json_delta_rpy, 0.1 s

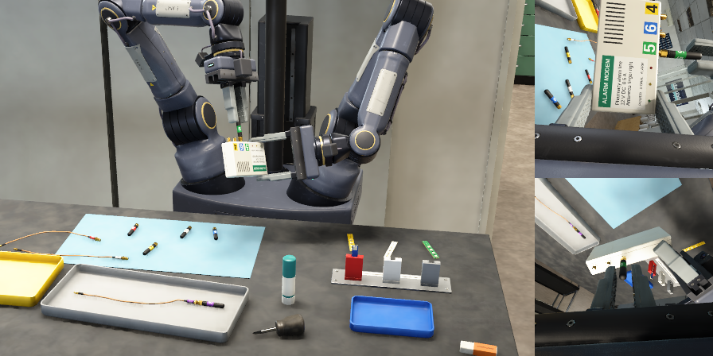R 390 12 279, 41 25 -87, -83 50 -25, 18. L 376 54 183, 29 -95 -13, -41 -24 88, 70. Camera 1938 412 845, -89 -19 -40, -22 98 1

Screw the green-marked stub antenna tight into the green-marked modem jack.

{"right": {"position": {"x": -0.1, "y": 0.0, "z": 0.0}, "rotation": {"roll": -5.6, "pitch": -3.0, "yaw": 11.2}}, "left": {"grip": 0.54}}
